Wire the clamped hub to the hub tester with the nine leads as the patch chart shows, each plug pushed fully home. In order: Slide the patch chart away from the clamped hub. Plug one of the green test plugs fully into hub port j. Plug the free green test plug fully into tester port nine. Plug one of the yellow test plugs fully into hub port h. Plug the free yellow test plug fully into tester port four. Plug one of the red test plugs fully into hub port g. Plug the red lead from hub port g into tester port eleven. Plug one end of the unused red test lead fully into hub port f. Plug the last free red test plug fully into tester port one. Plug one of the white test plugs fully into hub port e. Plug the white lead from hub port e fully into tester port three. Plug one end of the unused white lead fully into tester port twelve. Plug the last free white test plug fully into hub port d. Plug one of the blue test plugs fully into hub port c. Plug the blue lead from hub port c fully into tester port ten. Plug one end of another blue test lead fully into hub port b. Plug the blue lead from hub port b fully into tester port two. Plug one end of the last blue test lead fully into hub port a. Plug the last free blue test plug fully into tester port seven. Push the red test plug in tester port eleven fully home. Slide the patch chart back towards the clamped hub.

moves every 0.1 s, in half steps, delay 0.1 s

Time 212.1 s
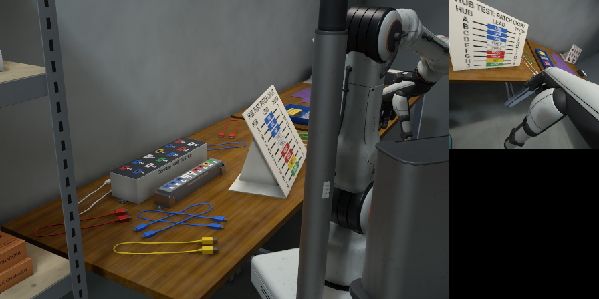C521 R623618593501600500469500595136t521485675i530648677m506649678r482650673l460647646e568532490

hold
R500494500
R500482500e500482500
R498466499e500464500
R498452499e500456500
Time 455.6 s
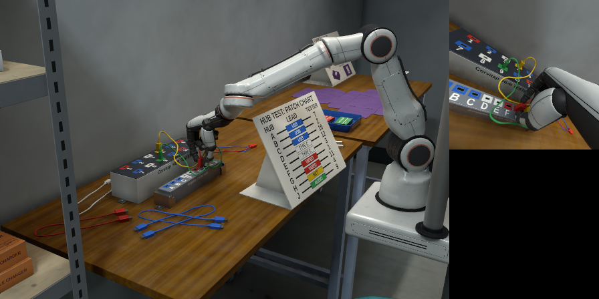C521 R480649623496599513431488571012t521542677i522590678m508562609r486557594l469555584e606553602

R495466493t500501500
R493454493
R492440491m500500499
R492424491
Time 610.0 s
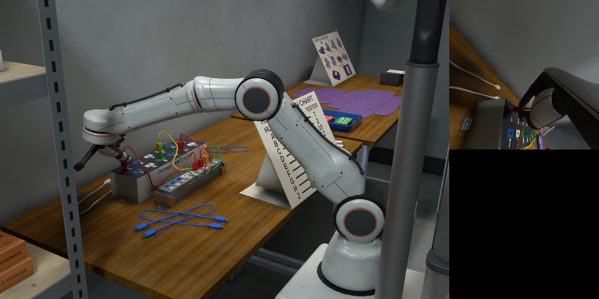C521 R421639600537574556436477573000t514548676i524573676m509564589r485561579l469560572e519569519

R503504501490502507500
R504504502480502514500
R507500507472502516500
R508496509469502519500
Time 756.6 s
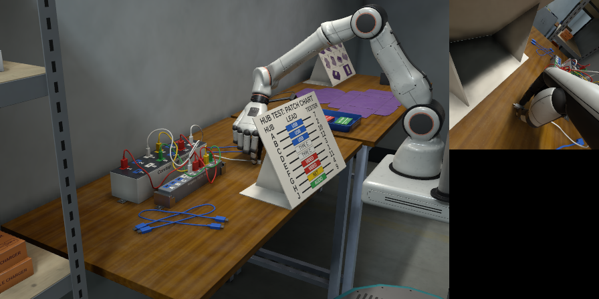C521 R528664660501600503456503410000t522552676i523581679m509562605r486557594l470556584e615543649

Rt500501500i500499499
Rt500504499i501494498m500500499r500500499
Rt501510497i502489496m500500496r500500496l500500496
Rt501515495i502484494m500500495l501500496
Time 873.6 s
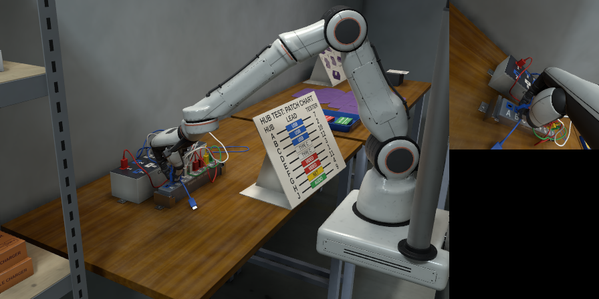C521 R459650590504595530429481568000t517553676i523576677m509564589r486561580l469559572e570537552

R506510501499508503500
hold
hold
hold
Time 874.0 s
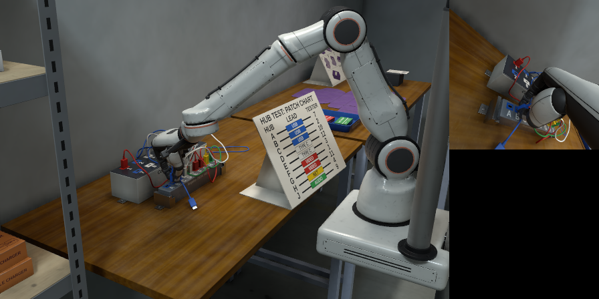C521 R459650590504595530432480570000t517553676i523576677m509564589r486561580l469559572e569537552

R507510503
hold
hold
R506512501500500500500t508536485i507466483
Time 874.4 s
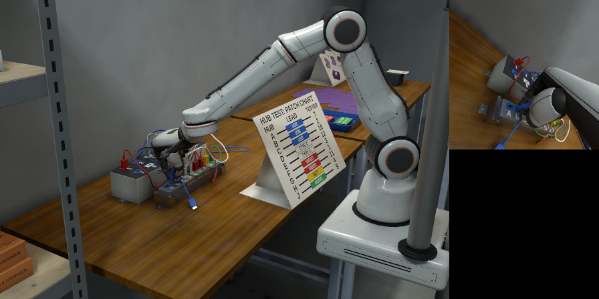C521 R459650590503595530432480570000t517553676i523576677m509564589r486561580l469559572e569537552

R506514501t508538484i507464482
R506516501502500499500t509539483i507463481
R506518501
R507520503501502502500
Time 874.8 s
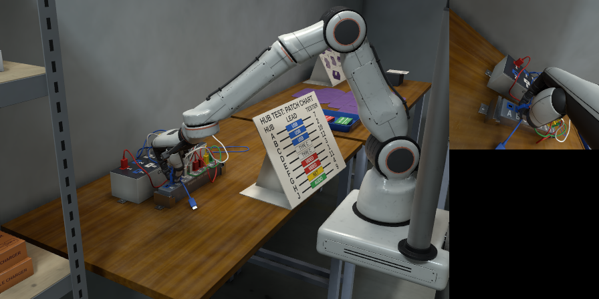C521 R459651590503595531432479570000t517553675i524576678m509564589r486561580l469559572e569537551

R507522503
R507522503
R507522503
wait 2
R506524506497502492500t510540482i507460479
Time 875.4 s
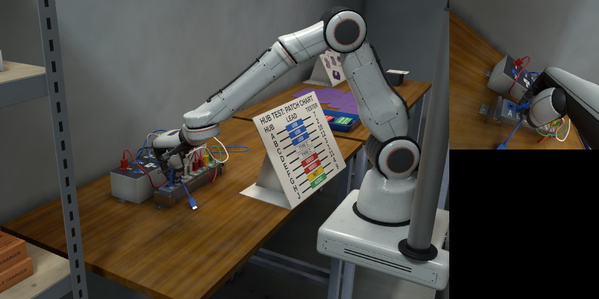C521 R459651590502595532433478570000t516554675i524577678m509564589r486561580l469559572e569537551

R504524507495504489500i507459478
R506526506493504490500t510541481
R508528504
hold
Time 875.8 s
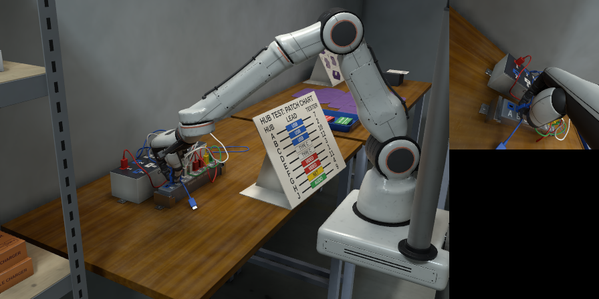C521 R459651590507595529433483572000t516554675i524577678m509564589r486561580l469559572e567538552

R509528503
hold
hold
R509530506496502491500
R507530507493502486500
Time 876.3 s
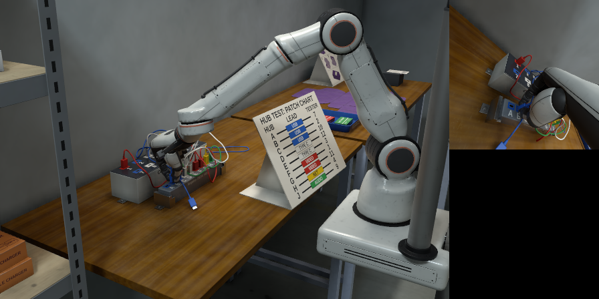C521 R459651590509596528433485573000t516555675i524577678m509564589r486561580l469559572e566539552

R509530506491502487500
R511530505
R512530504497500495500
hold
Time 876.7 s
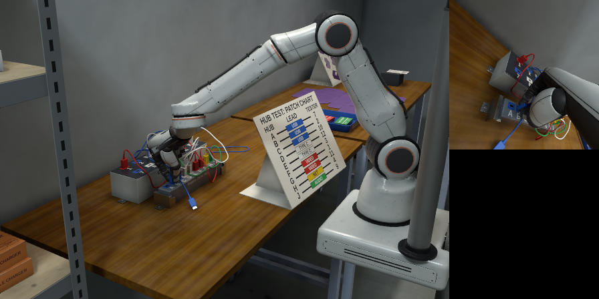C521 R459652590514596525433491573000t516555675i524577678m509564589r486561580l469559572e565540552

hold
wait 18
R514532503
R517532503
hold
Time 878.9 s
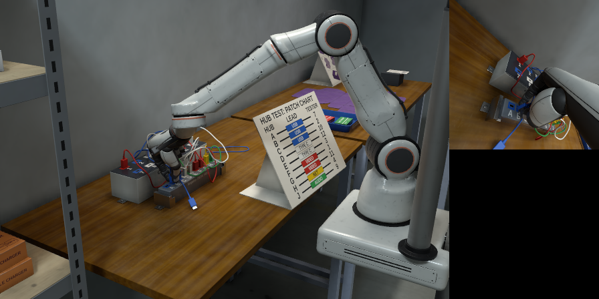C521 R459652590514596525433491573000t516555675i524577678m509564589r486561580l469559572e565539552

hold
R517532503
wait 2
R517526503500502500500t509534486i506464482m500500499r499500499
R517522503502502503500t509527490i505470487
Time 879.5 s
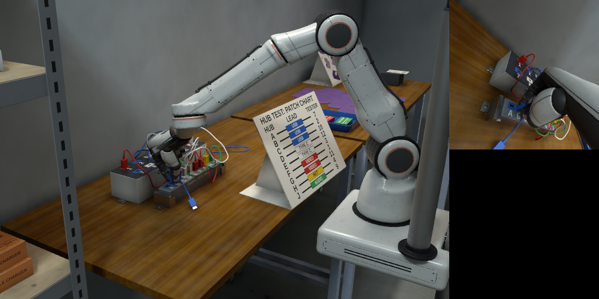C521 R459652590513596525433490573000t516555675i524577678m509564589r486561580l469559572e566539552

R516516502503500505500t508523492i504474489
R516512502505500504500t508520494i504477491
R514508503504500502500t508518495i504478492
R514506503502502503500t507517495i503480492
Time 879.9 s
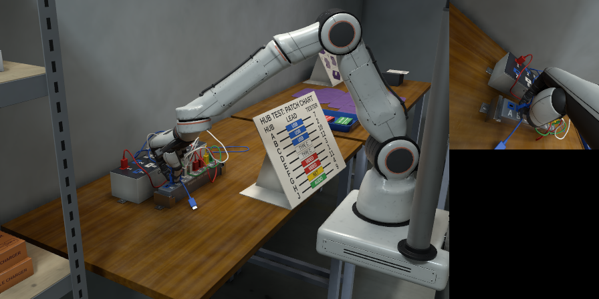C521 R460651590509596528433485573000t517555675i525579679m509564589r485561579l469559572e567538552

Rt506516495i502480492
Rt506515495i502480493
Ri503481493
Rt506514496
R509508503t506513496i503482494
Rt506512497i502484495
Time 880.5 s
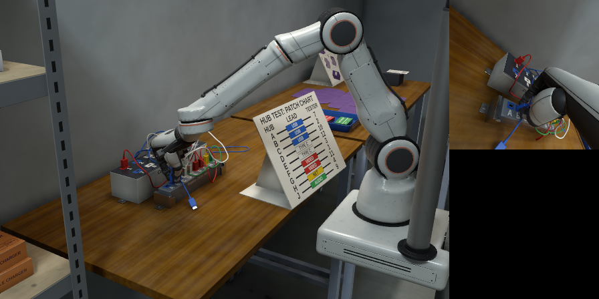C521 R460651590508596528434484573000t517555676i524579679m509564589r485561579l469559572e568538552

R508506502t506511497i502485495
R506506501
hold
Rt506510497i501486495
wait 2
R503498501500500500500i502487496
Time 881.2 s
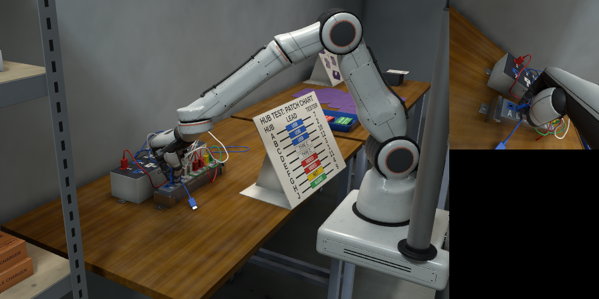C521 R459651590508596528434484573000t516554676i523578679m509564589r485561579l469559572e567538552

hold
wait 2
Rt506510498i501488496m500500501r500500501
Rt505504499i500495498m500501505r500499502l501499502
Rt505497500i499504499m500498513r500497509l501497507
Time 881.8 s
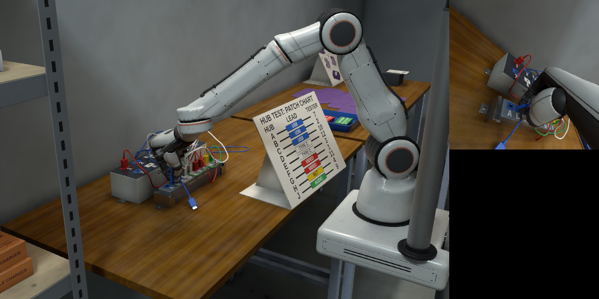C521 R459651590508596528434484573000t517553676i524578679m509564589r485561580l469559572e567538552

Rt505493500i498508499m500498509l501497511
Rt505493501i498509499m500499505l501498509
Rt504493501m499500504r500500503l501499505
Rt504494501i500503500m499500505r500500503
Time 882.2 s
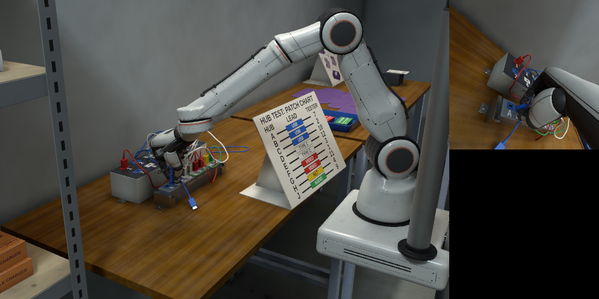C521 R459651590508596528434484573003t520550676i522586678m509562600r485558589l469556583e567538552

Rt504493501m499500506r500500503
Rt504494502i500499501m500500506r500500503
R506506501t503494502m500501505
R506508501r500499502
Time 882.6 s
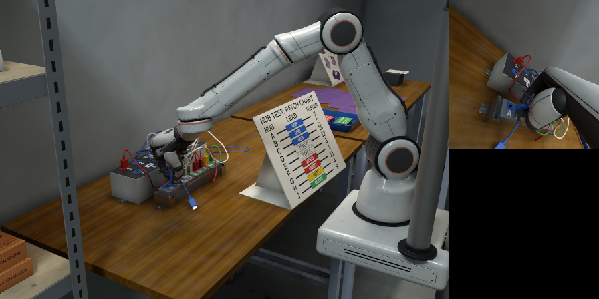C521 R459650590508595529434484573006t521547676i522587678m509561607r486558592l470555584e568538552

R506510501
Rt503493502
Rt503492502m499500500
R504508502502500499500m500500499
Rt503491503
Rm500500499
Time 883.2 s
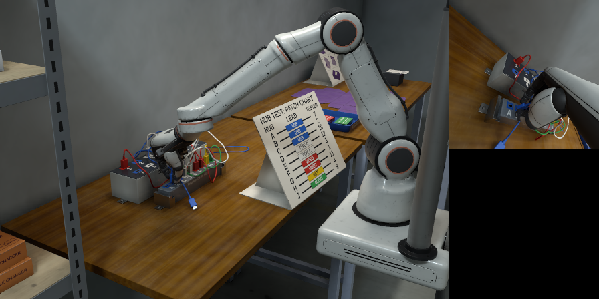C521 R460650590509595529434484573005t521548676i522586679m508562607r486557594l470555584e567538551

Rt503491503m500500499
hold
R506508501t503490502m500500499
R506504501
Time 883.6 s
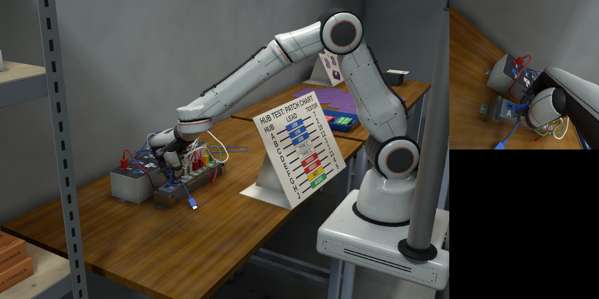C521 R459650590509595529434484573005t521548677i522586679m509562606r486557594l470555584e568538551

R506500501
R506496501t503490502m500499499
R506494501t502491501
hold
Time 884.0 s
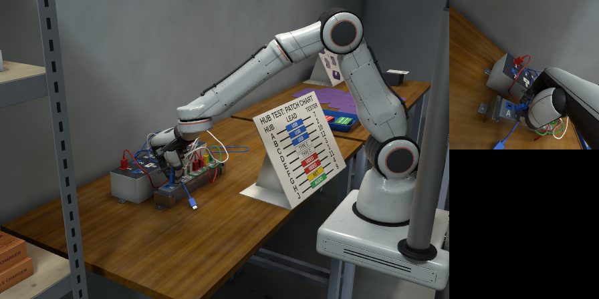C521 R460650590509595529434484573011t523542678i522586679m509562605r486557594l470555584e568538552

Rt500497500
Rt499500500
R503498501t499502500
R502498503494498499500t499503500
R501498509483490499500t499505499
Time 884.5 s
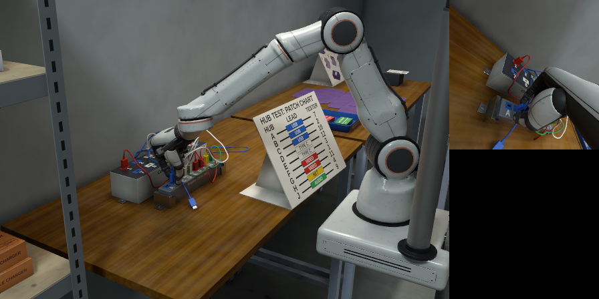C521 R460650590509595529433484573012t523540678i522586679m509562605r486557594l470555584e568538552

R500498514473484499500t499505499m500500501
R499496517468480499500t499504499
R497496514472484501500
R498494508485492503500
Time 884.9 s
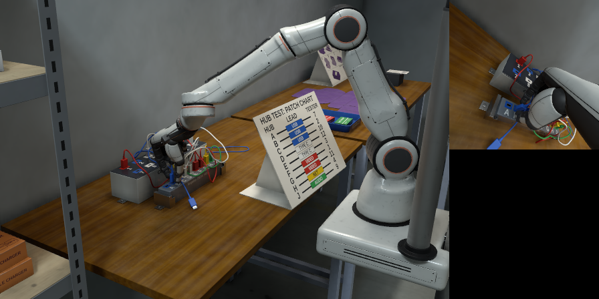C521 R459650592508599511425499566007t522545677i522586679m509561605r486557594l470555584e573536557

hold
Rm500501500
hold
Rt500505500i501494500
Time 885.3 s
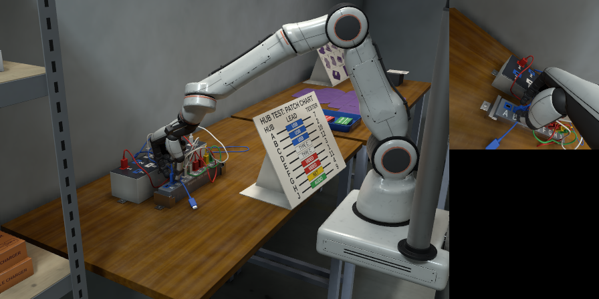C521 R459649592507599508424501565007t522546677i522586679m509562605r486557594l470555584e573535557

hold
R503496501t500501500i501493500
R501498502i500493500
R501500502i500493499
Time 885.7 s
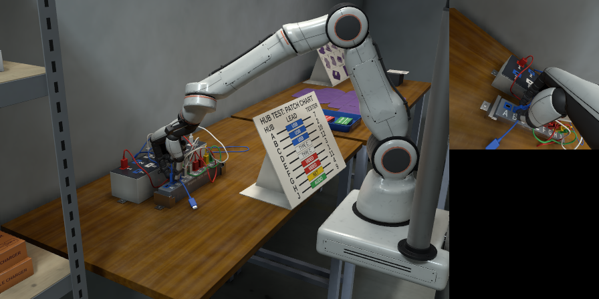C521 R459649592507599508424500565002t522547677i523579679m509562605r486557594l470555584e573535557

Ri501492498
R503498501t500505499
Rt501512497i502489497m500500497r500501497l500501498
Rt501518495i503483494m500500495r500500496l501501496
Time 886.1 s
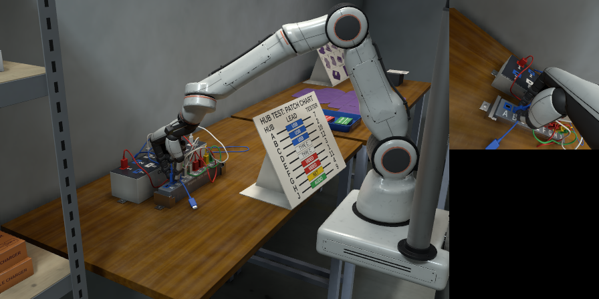C521 R459649592507599508424500565000t521547677i523575679m509562605r486557594l470555584e573535557

R503500501t501520494i503480493r500500496
R503502501m500500496r500500496l501501496
R503504501t502520494m500500496r500500496l501501497
Rt502521494i503481493m500500496r500501496l501501497
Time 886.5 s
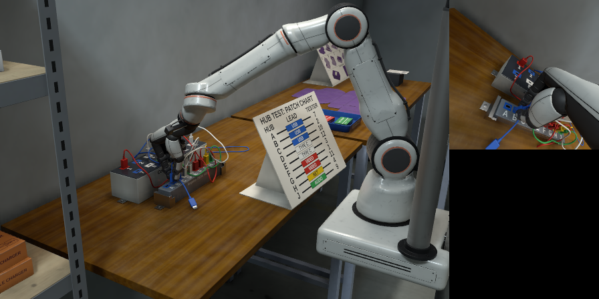C521 R459649592507599508424500565000t521548677i524573678m509562599r486557588l470557579e573536557

Rm500500496r500501496l500501497
Ri503481493m500500496r500501496l500501497
Rm500500496r500501496l500501497
Rm500500496r500501496l500501497
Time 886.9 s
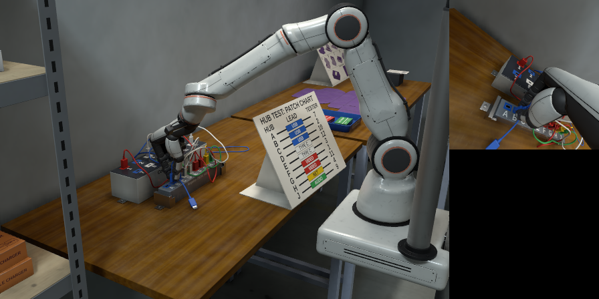C521 R459649592507599508424500565000t521548677i524573678m509562594r486558583l470558575e573536557

hold
Rm500501497r499502498
hold
Rt502526492i504476491m500501499
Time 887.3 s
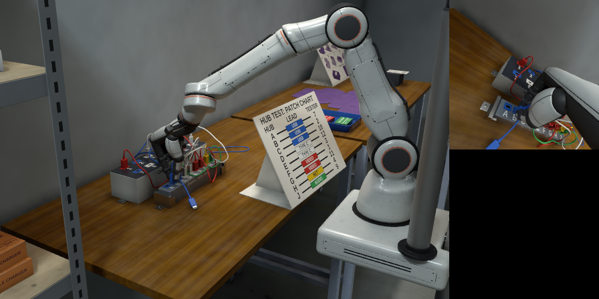C521 R459649592507599508424500565000t521548677i524573678m509563589r486560580l469559573e573536557

R506508498t504538485i507465483m500500501r500501500
R505510497t505542482i508460479
R505512497501500502500t504542482
R505514497m500501499r500501499
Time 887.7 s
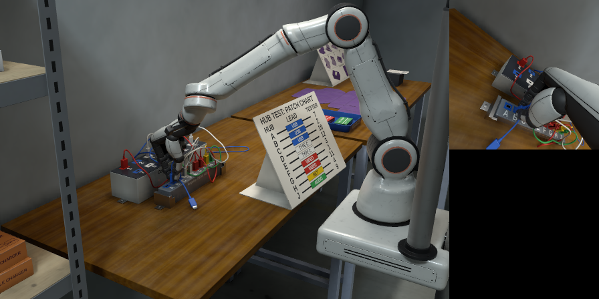C521 R459650592506599508424499565000t520549677i524573678m509563590r486561580l469559573e573535557

R506516498
R506518498500500500500
R506520498
R506520498
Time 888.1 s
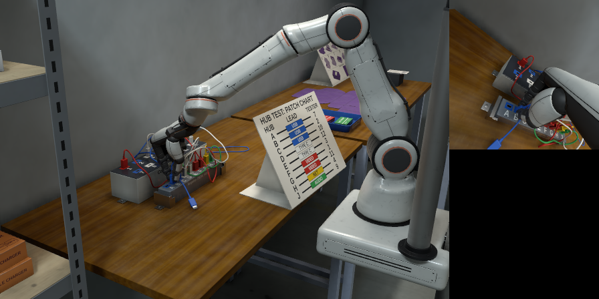C521 R459650591505599509424498565000t520549677i524573678m509564589r486561580l469559572e573535557

R507520500
R507520500500500500500
hold
hold
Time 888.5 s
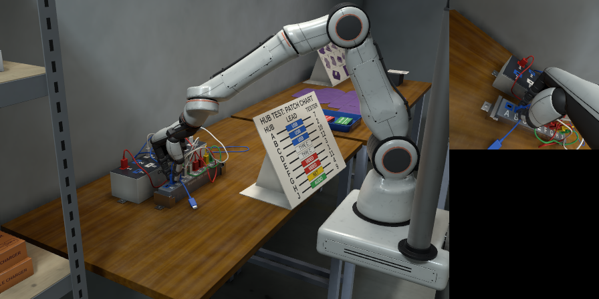C521 R459650591504599509424498565000t520550677i524573678m509564589r486561580l469559572e573535557

R507522500
R509524499t506542482i509458478
R509526499502500499500
R509528499
R509528499499500498500
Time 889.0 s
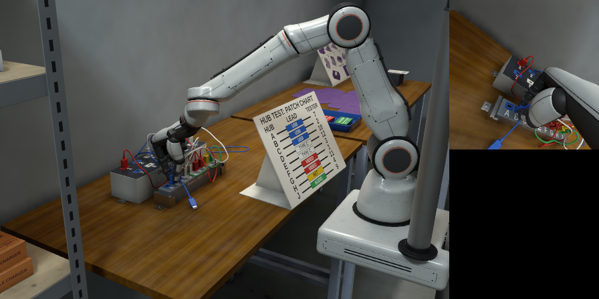C521 R459650591504599510424496564000t520550677i524573678m509564589r486561580l469559572e573535557

hold
hold
R507520500t505537486i507464483
R507512500t504532488i506468485
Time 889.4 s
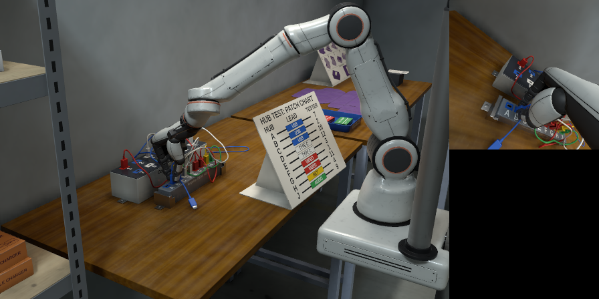C521 R459650591504599510423497564000t520550677i524573678m509564589r486561580l469559572e574535557

R507506500t504529490i506471487
R507498500t504527491i505473489
Rt504525492i505474490
R507498500t503524492i504475490
